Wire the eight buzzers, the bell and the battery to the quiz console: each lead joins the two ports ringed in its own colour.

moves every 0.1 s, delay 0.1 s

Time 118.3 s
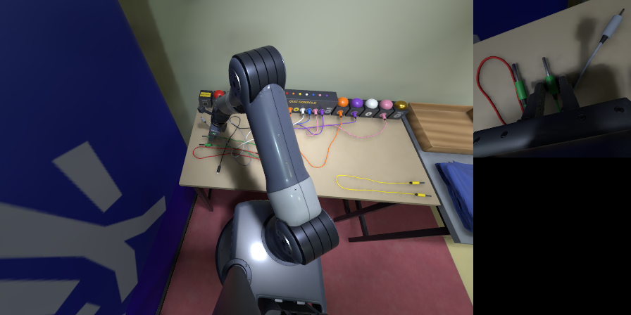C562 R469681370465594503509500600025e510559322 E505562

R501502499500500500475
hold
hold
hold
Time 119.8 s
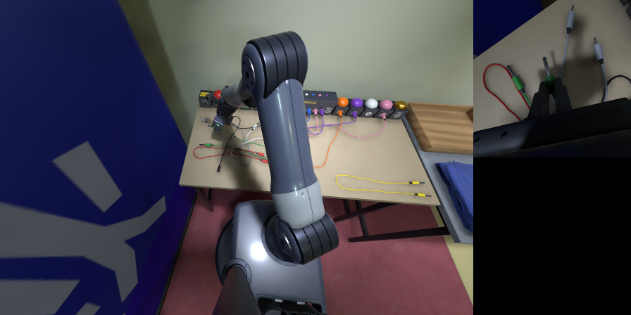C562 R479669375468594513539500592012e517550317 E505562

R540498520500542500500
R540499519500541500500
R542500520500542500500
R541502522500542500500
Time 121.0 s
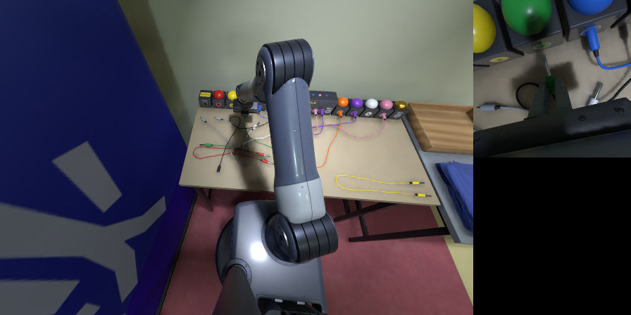C562 R512675400502594534600500494012e524557326 E505562

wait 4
R500500499
hold
hold
hold
R502502504502500500500
R503503509504500500500
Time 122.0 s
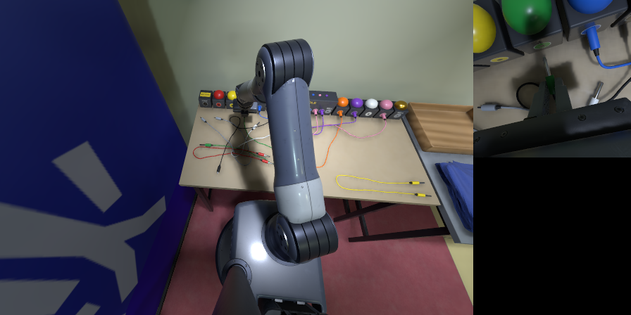C562 R511675401502594534600500493012e524557326 E505562

R503502511
R502500511
R502500511
R502500512501500500500
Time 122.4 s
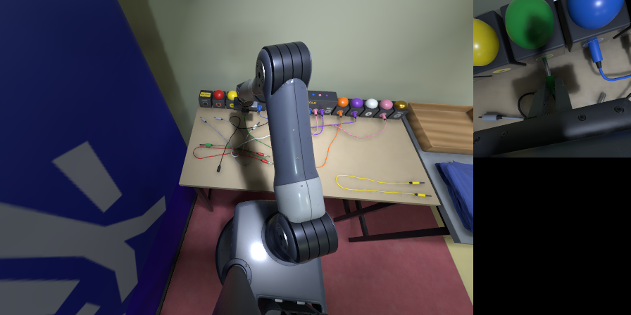C562 R512675405502593537600500493012e524559327 E505562

R502499513
R502499513502500500500
R501499513
R501499514
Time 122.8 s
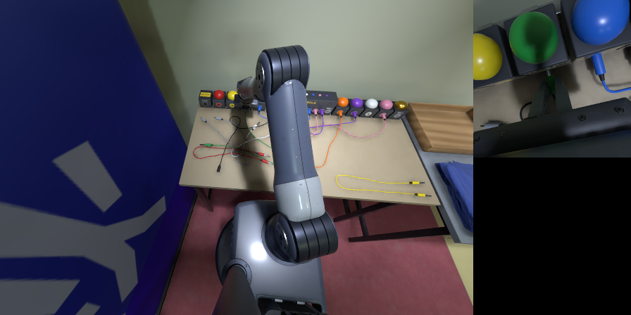C562 R513675410502593537600500493012e524562330 E505562

R501499516
R501499513503500500500
R501499510
hold
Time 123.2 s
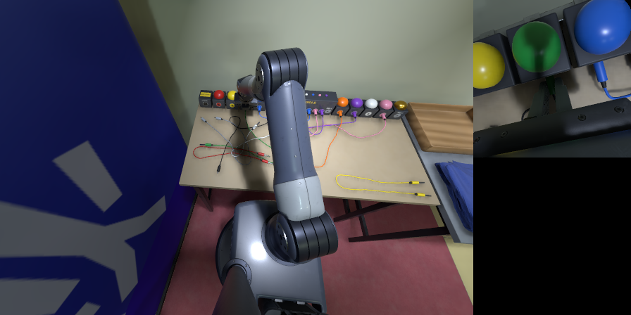C562 R513675413503593536600500493012e524564331 E505562

hold
R500499504502500501500
R500499500500500501510
R500499499500500500509
R501499499
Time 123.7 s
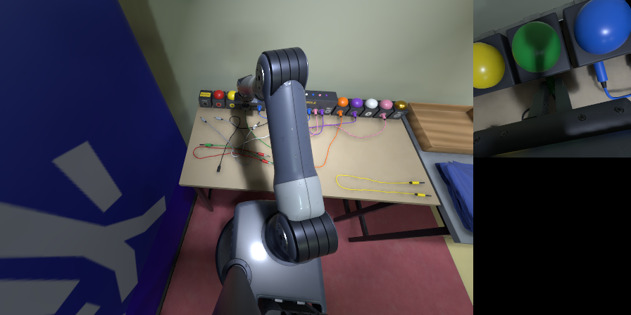C562 R513675412502593536600500493013e525564331 E505562

hold
hold
hold
R500493496500501500500
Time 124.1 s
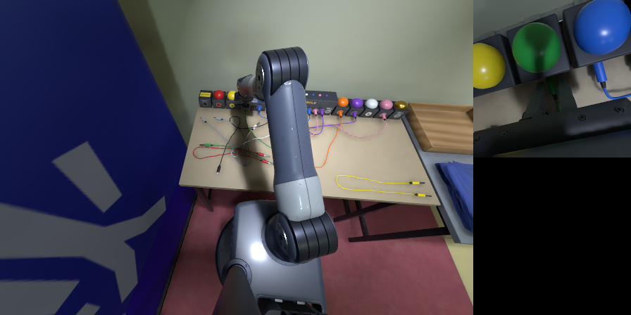C562 R513675412503593536600500493021e525563330 E505562

R500485492500503500500
R502477482500509500500
R504474472500518501503
R508479462500529501500
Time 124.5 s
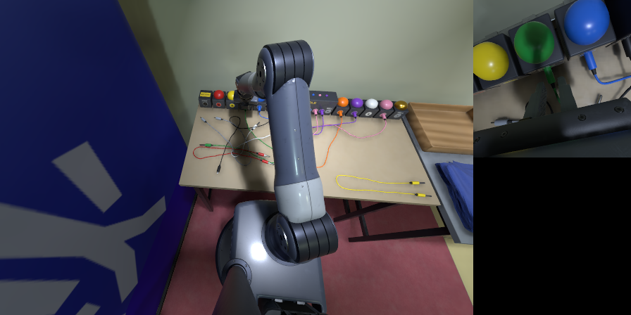C563 R513668407506593536599500483021e524558326 E505562

R511489455499537500500
R512495452499541500500
R513497451499543501500
R514501449499544501500
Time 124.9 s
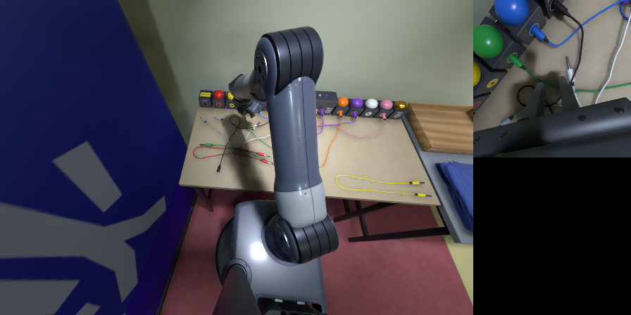C562 R518662388523593527575501434024e522548317 E505562

R514504448499543500500
R514509446500543500500
R514513447500542501500
R513515449499540501500
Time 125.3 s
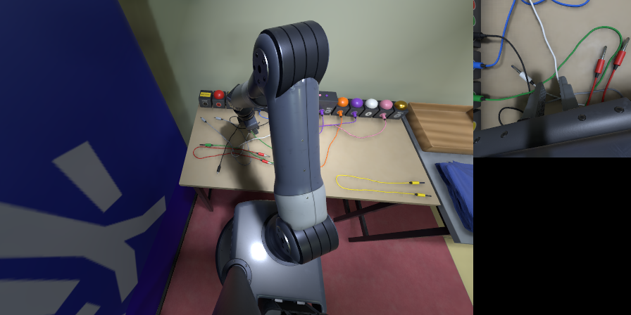C562 R523665365534594508520501402024e521544312 E505562

R512514453499536501500
R510512463500527501500
R507508476500518500500
R503504488500509500500
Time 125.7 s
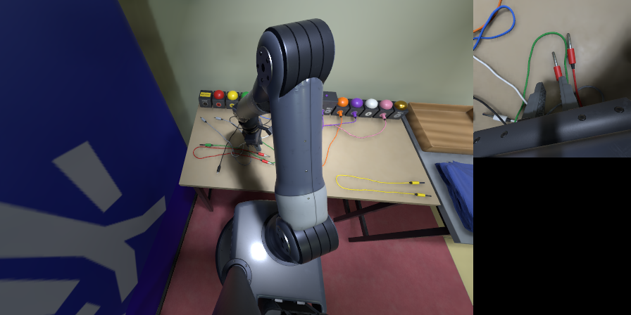C562 R528670347533594491472501404024e522543311 E505562

R501502496
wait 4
R501501500
hold
hold
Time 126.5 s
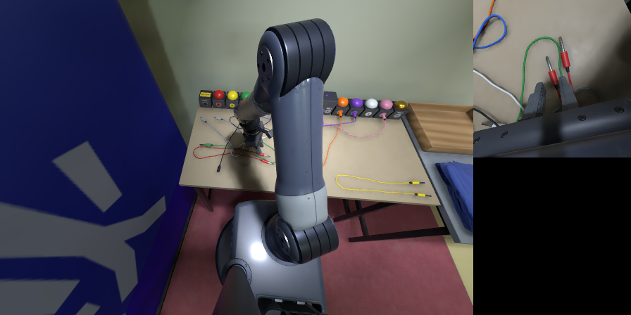C562 R528670346533594490469501405024e523543311 E505562

hold
R503506500493499503500
R505510500486498506496
R505512500483498508500
R505511499484498508497
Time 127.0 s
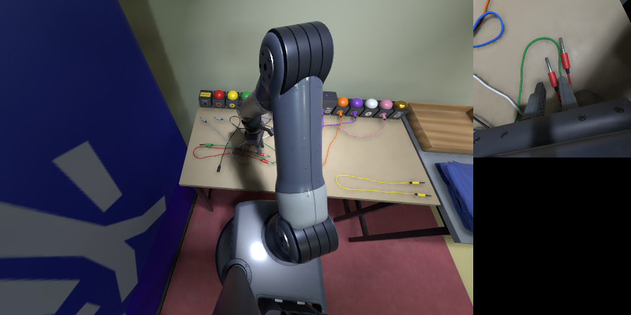C562 R529672346529594481471489405020e524546315 E505562

R505511499484498508500
R505511499485499507500
R503511498490499504500
R501509497
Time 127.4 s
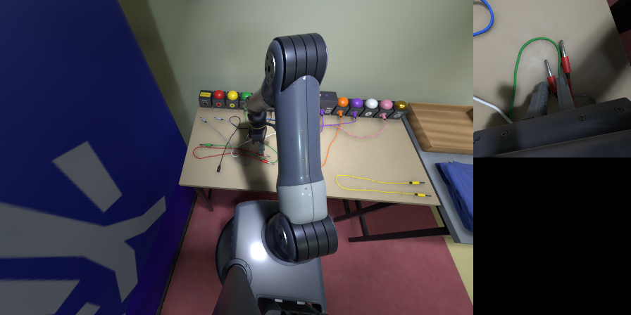C563 R531677346518588457476462411017e528556326 E505562

R500506497
R500504497500500500500
hold
R500502499500500500483
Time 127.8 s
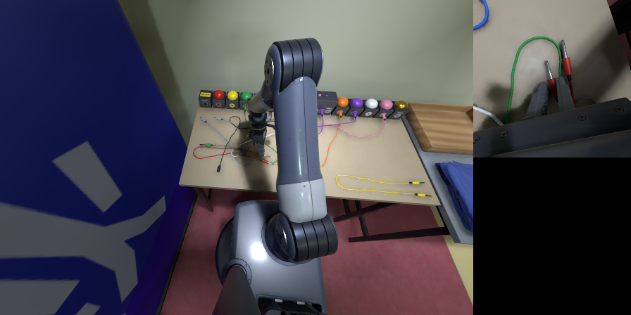C562 R531679345518588456477461411017e528557327 E505562

hold
hold
hold
R501501499501500500500
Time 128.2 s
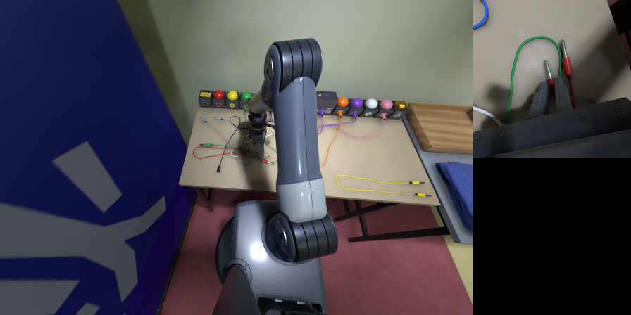C562 R531679345519588456477460411012e528557327 E505562

R501500501508500499500
R502499504514500497500
R502499505517500495500
R502500504518501495500
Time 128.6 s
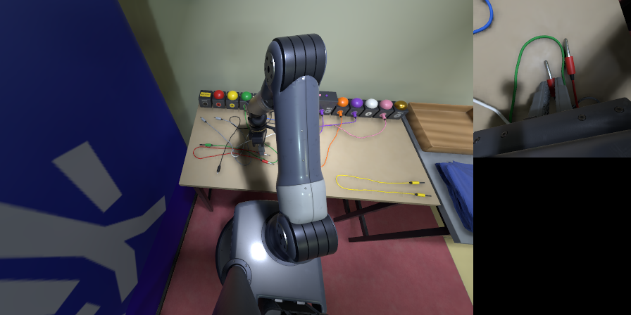C562 R531679347521592468476474407012e528554324 E505562

R502501502518500495500
R501501500517500496510
R500501500510500498508
hold
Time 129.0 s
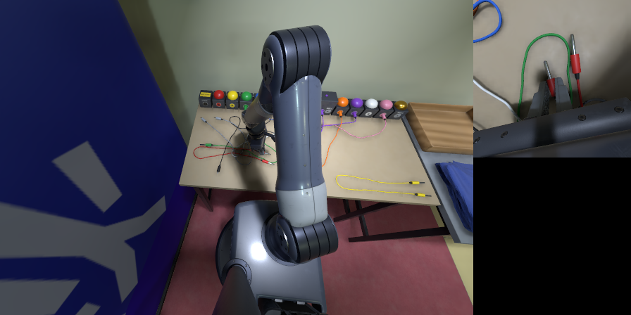C562 R532679347527596492475499403017e525548318 E505562

hold
R500501499
R499503499
R498505500
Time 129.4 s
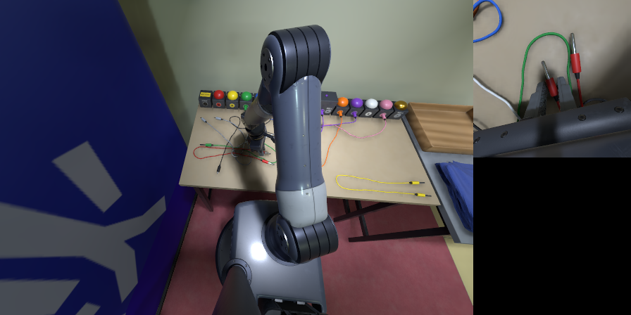C562 R532679348528596493475500403020e525547317 E505562

R498506500
R499506500
hold
R500503500501500500500
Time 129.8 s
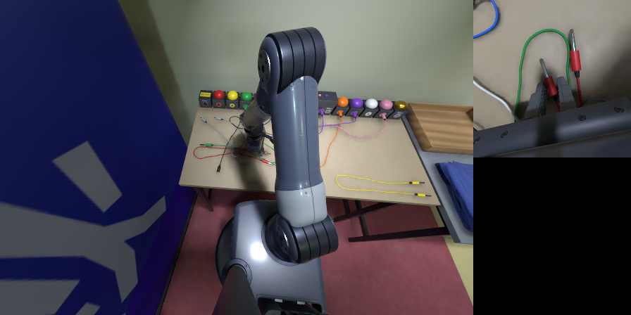C562 R531681348528596492475500403020e524549318 E505562

R500503500501500500480
hold
hold
hold
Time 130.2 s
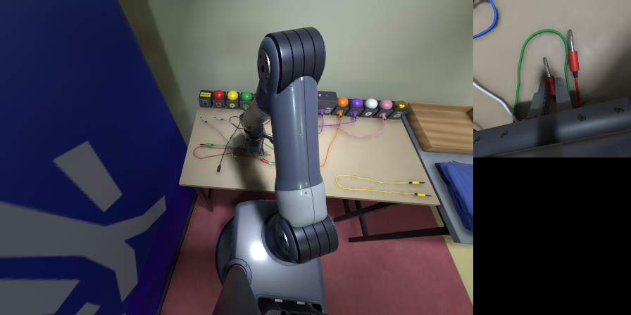C562 R531681348528596493475500403012e524549318 E505562

hold
hold
R501495501501499500500
R501486502501498500500
R499471501500494500500
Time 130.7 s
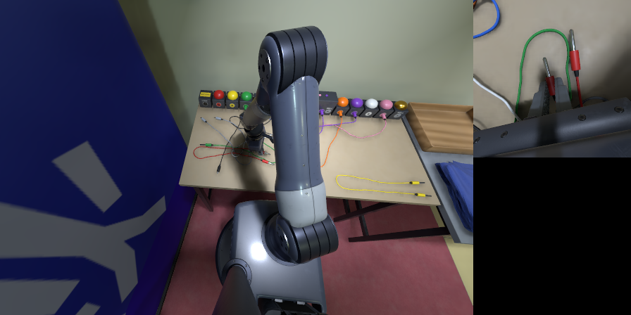C562 R531678348528596494476500403012e524547316 E505562

R497458503500490499500
R492453507500484499500
R487452512500477499500
R484451515500473499500
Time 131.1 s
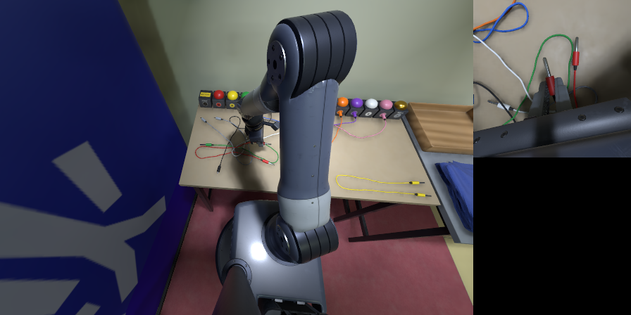C562 R528661351529596499495501400012e526538306 E505562

R483450517500472499500
R483449517500471499500
R483450517500471499500
R482449518500470499500
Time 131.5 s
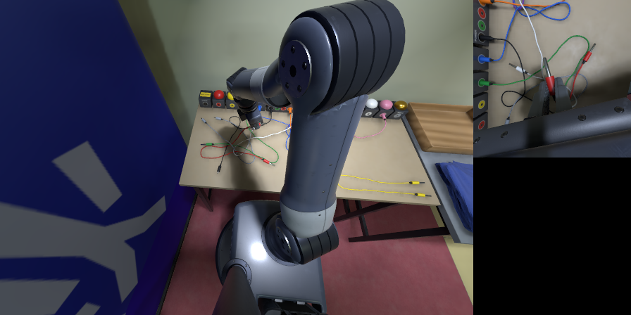C562 R520639358528595512537501407012e527531292 E505562

R481449518500469499500
R479451520501468499500
R475459523501467499500
R469488527501469499500
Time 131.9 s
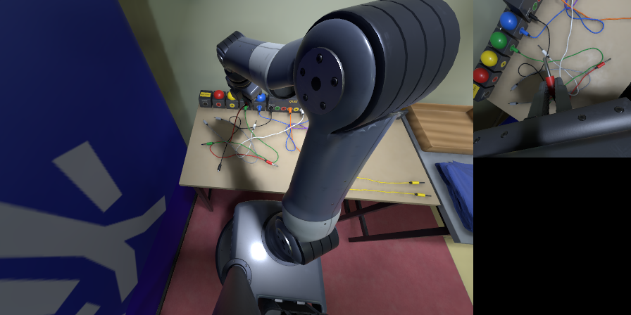C562 R509615369520595526580500439012e530527283 E505562

R466520529501474500500
R467541527501481500500
R470551524501487500500
R472555521501490500500
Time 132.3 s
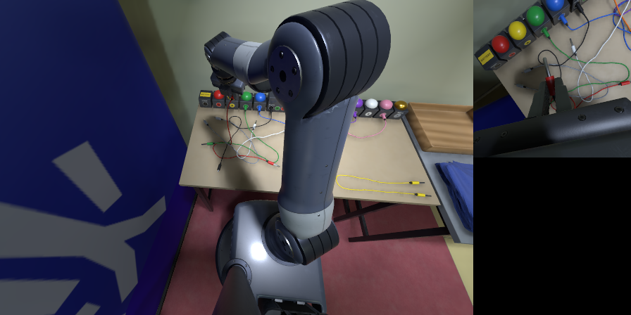C562 R495629380512594531594500466012e521533296 E505562

R472555520501490501500
R472555520500490501500
R473555521500491501500
R475554522501491500500
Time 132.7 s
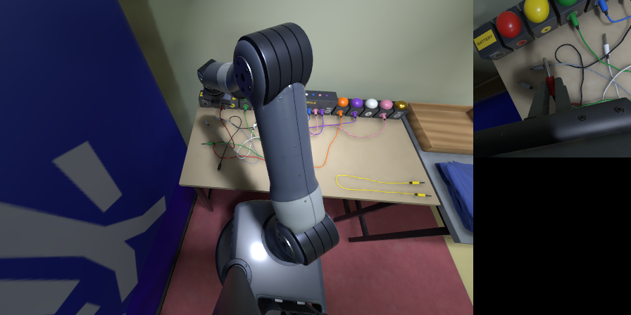C562 R484649388507594532598500479012e514543307 E505562

R478551523501491500500
R485546525501493501500
R493537526501495501500
R499525520501496501500
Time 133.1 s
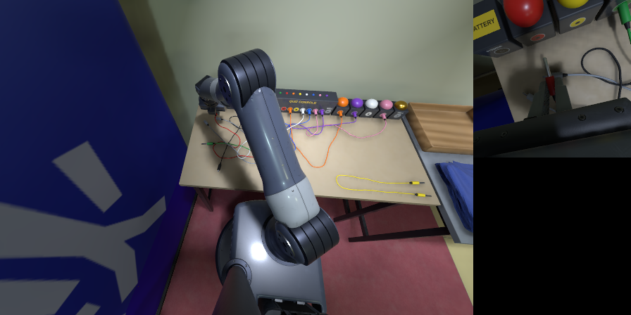C563 R476671400503594534600500491012e505563323 E505562

R501514512
R502505505500500500500
hold
R501501499
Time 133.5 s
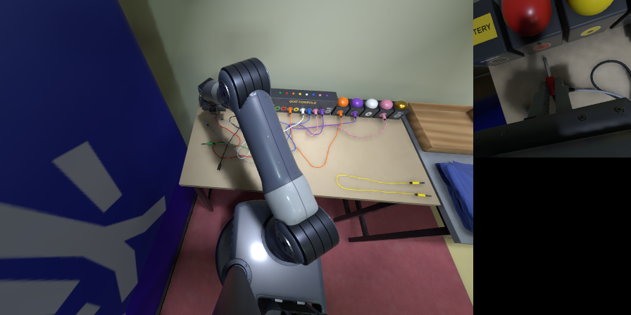C563 R476675404502594534600500493012e505567325 E505562

hold
hold
R501501503
R502502507501500500500
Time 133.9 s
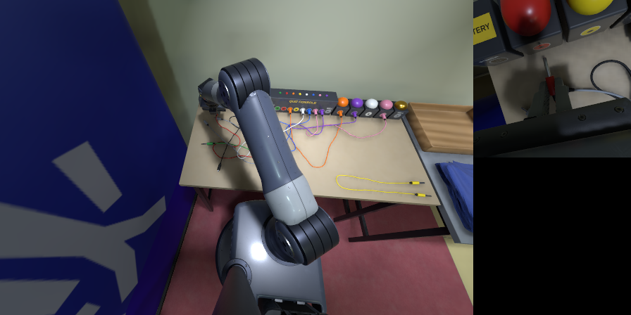C562 R476675404502594534600500493012e505567325 E505562

R502502510
R502501510
R502501511
R502500512501500500500
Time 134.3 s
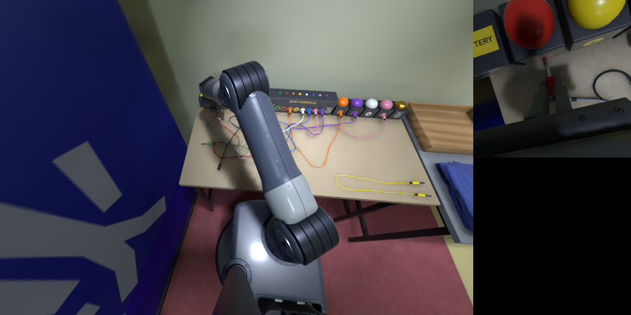C562 R476676408502594534600500493012e505570327 E505562

R502499513
R502499513502500500500
R502499513
R502499512
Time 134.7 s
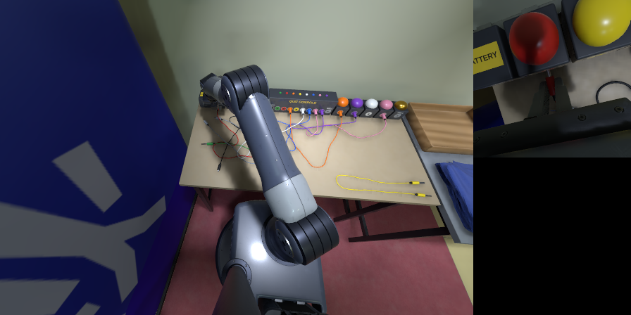C562 R477676413503594535600500493012e505574330 E505562

R501499513
R501499512
hold
R501499509
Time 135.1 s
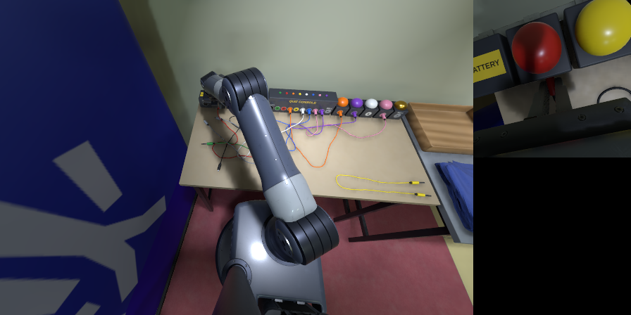C562 R477676416503594534600499493012e505576332 E505562

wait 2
R500499504502500501500
R500499500500500501510
hold
R501500498
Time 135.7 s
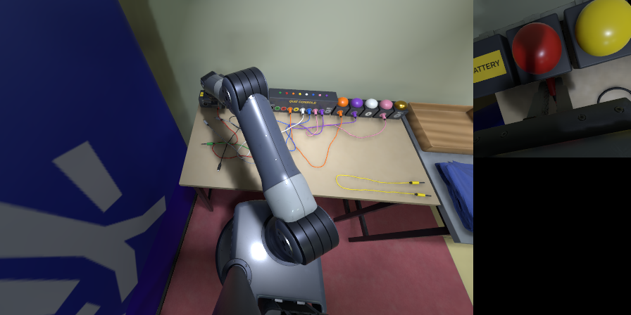C563 R477675416502594534600500493022e506576331 E505562

hold
hold
hold
hold
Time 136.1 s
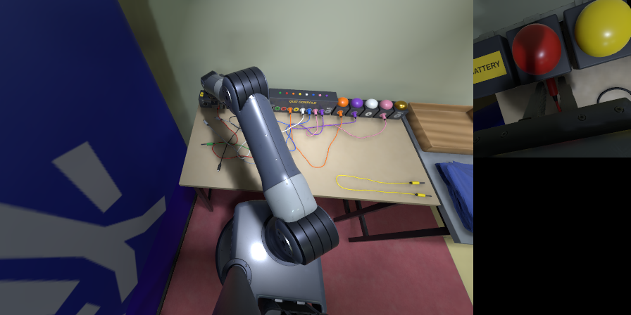C562 R477675415502594534600500493022e506575331 E505562

hold
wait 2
R501499498
hold
hold
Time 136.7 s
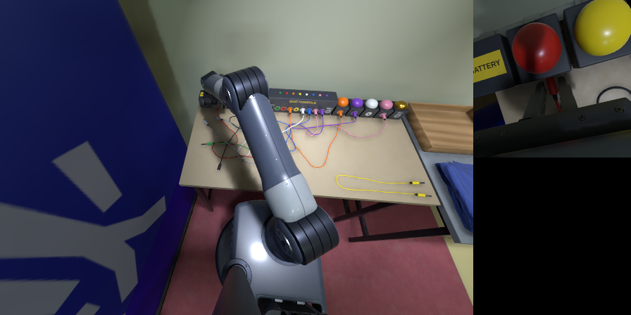C563 R477675415502594534600500493022e506575331 E505562

hold
R500493497
R501485492500501500500
R505476482499503500500
R511473471497507501500
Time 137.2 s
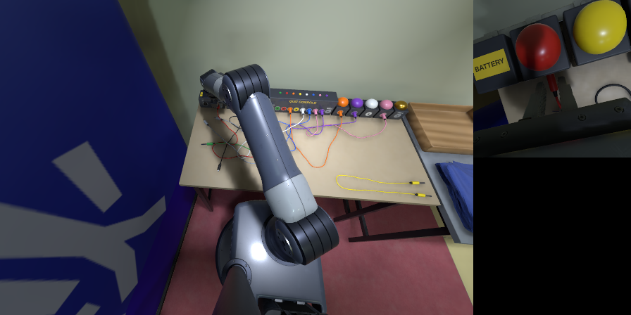C563 R477672414502594534600500493022e506572329 E505562

R519478461495511501500
R527488455494514501500
R531493452493516502500
R532494449492516502500
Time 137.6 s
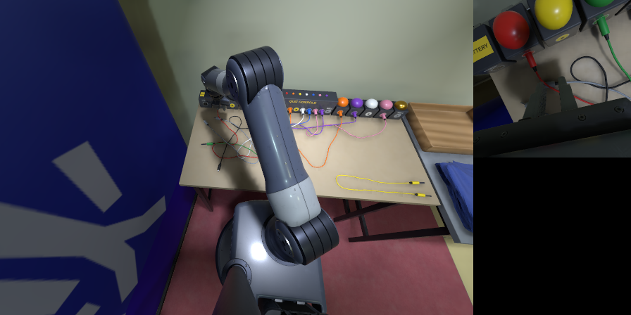C562 R484663399506596528598501478022e510557321 E505562

R533496447493516502500
R535498445493517503500
R535501444493517504500
R535504443493517504500
